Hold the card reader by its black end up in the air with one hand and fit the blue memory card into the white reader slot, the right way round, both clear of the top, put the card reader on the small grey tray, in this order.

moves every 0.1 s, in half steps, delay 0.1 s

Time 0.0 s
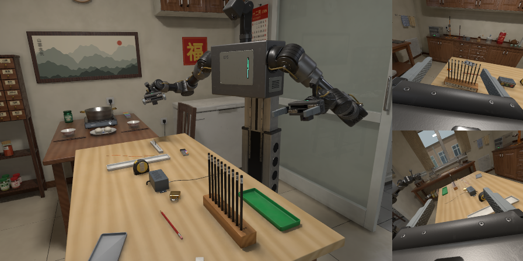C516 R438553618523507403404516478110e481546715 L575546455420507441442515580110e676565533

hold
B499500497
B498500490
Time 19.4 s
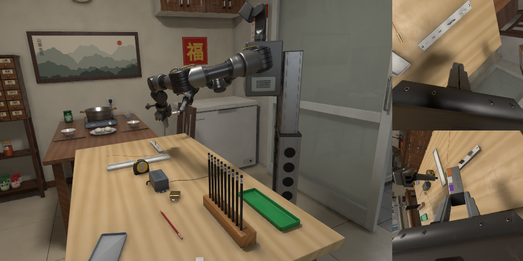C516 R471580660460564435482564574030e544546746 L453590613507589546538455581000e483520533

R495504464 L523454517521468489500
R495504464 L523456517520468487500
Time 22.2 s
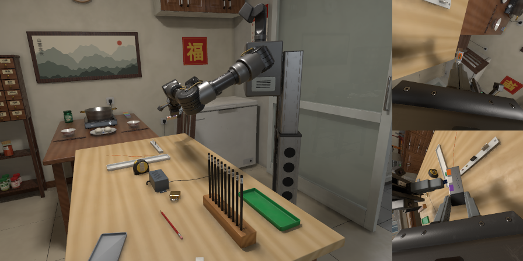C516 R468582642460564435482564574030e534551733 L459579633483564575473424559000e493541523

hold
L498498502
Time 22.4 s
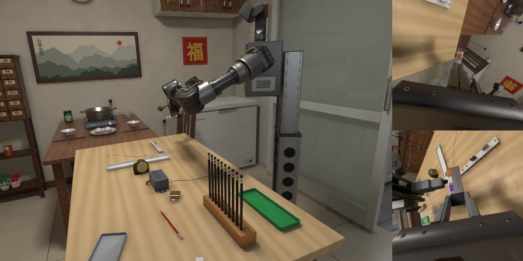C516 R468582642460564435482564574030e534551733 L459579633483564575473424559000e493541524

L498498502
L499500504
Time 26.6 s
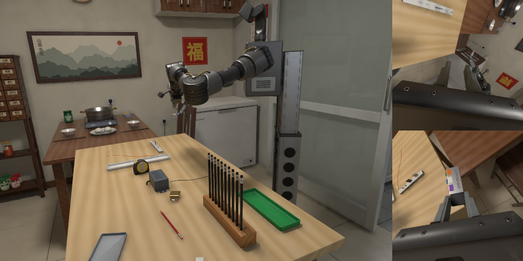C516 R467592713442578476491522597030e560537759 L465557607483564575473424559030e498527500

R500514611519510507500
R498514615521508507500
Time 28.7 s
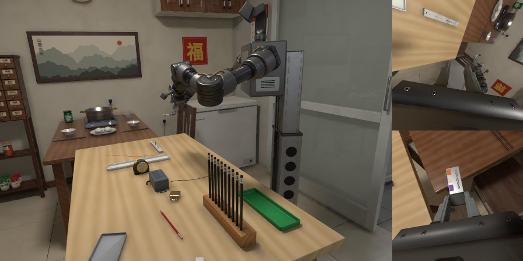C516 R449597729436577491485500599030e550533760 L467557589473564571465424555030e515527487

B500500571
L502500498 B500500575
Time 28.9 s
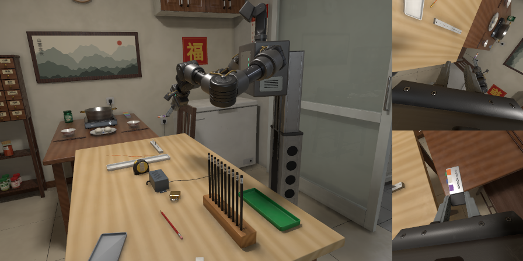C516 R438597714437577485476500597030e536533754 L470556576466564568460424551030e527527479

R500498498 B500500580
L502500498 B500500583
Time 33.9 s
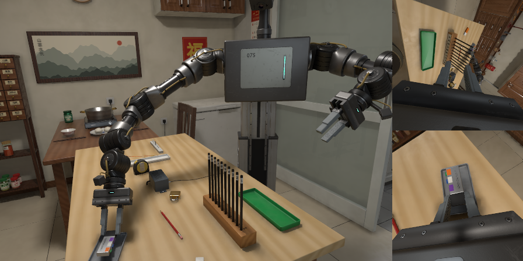C516 R432621407503577436400500495030e439544509 L589557425426565480442424470030e694527462

R502516500
R500508500
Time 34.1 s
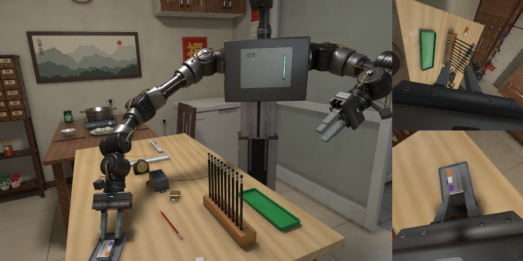C516 R432624407503577436400500496030e441546508 L589556425426564480442424471030e694527462

R500504500
hold
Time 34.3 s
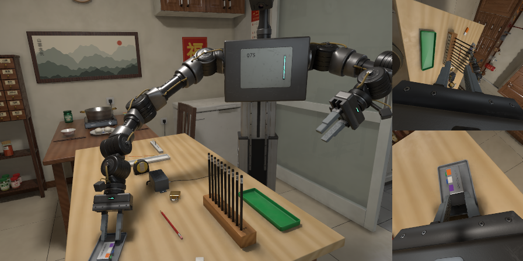C516 R432625407503577436400500496030e441546508 L589556425426564480442424471030e694527462

hold
R500500500500500500510
hold
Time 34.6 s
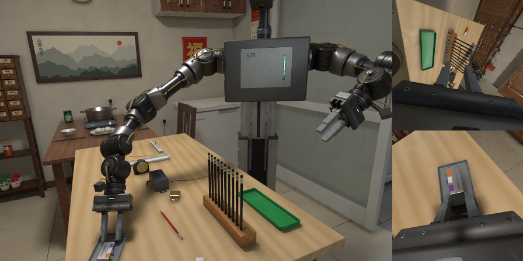C516 R432625407503577436400500496030e441546507 L589556425426564480442424471030e694527462

hold
hold
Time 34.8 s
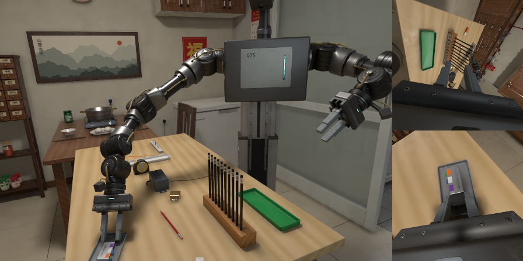C516 R432625407503577436400500496038e441546507 L589556425426564480442424471030e694527462

hold
hold
R500494502
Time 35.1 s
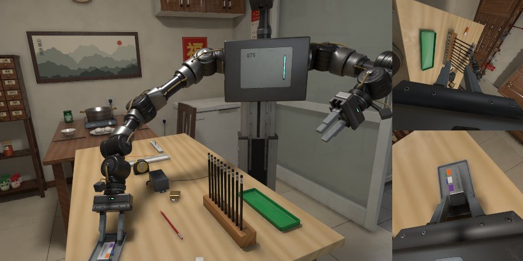C516 R432625407503577436400500496040e441546507 L589556425426564480442424471030e694527462

R500484502
R499460506
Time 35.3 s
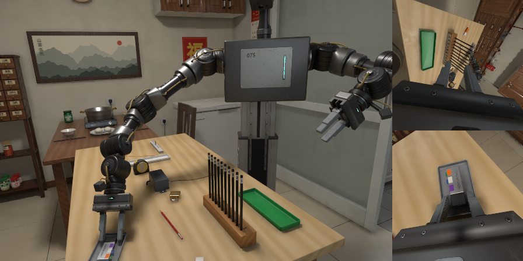C516 R432624407502577436400500496040e441546508 L589556425426564480442424471030e694527462

R498432514
R500414528
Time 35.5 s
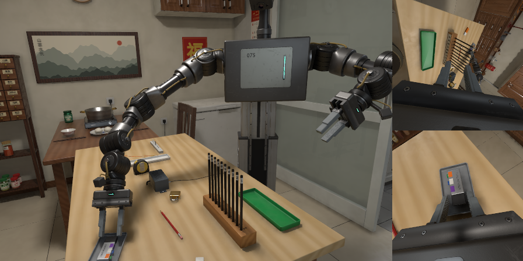C516 R432620408502576436400500496040e439544509 L589557425426564480442424470030e694527462

R499410538
R500420540
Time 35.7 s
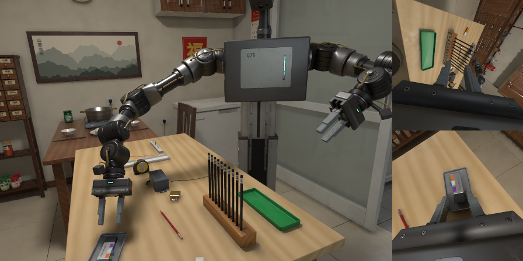C516 R432611411502576436400499496040e435540514 L588556425426564480442424471030e694527462

R499434535
R500454526
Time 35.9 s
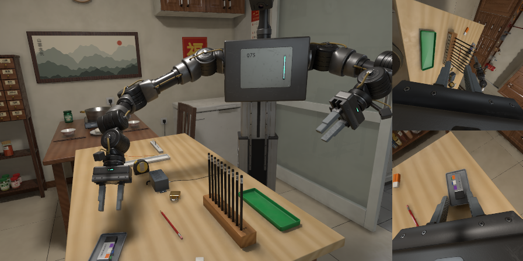C516 R431603415502576436400499496040e430536519 L589556425426564480442424471030e694527462

R499466518
R499480510
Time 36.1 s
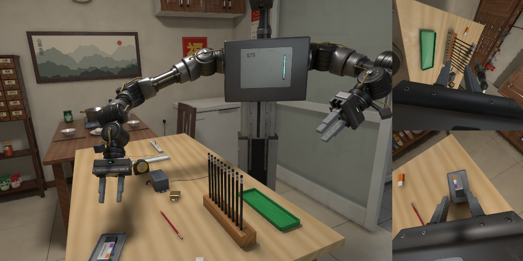C516 R431599417502576436400499496040e428533522 L589556425426564480442424471030e694527462

hold
hold
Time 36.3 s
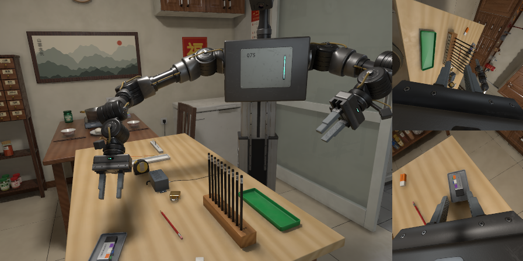C516 R431597418502576436400500496040e427531524 L589556425426564480442424471030e694527462

hold
hold
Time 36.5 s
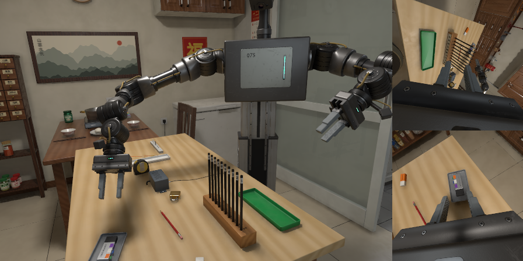C516 R431597418502576436400500496040e427531524 L589556425426564480442424471030e694527462

hold
hold
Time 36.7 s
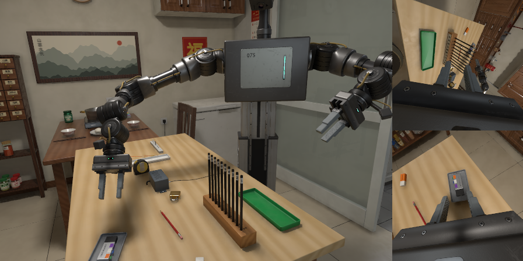C516 R431597418502577436400500496040e427531524 L589556425426564480442424471030e694527462

hold
hold
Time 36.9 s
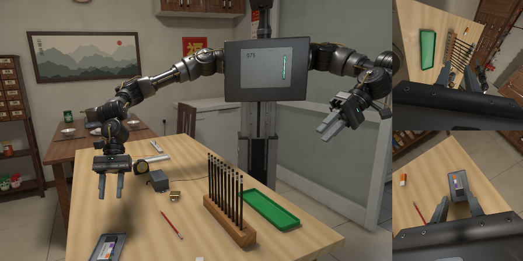C516 R431597418503577436400500496040e427531524 L589556425426564480442424471030e694527462

hold
hold
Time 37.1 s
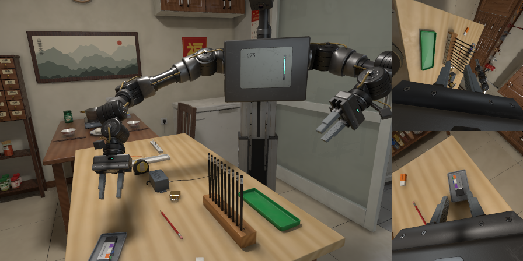C516 R431597418503577436400500496040e427531524 L589556425426564480442424471030e694527462

done
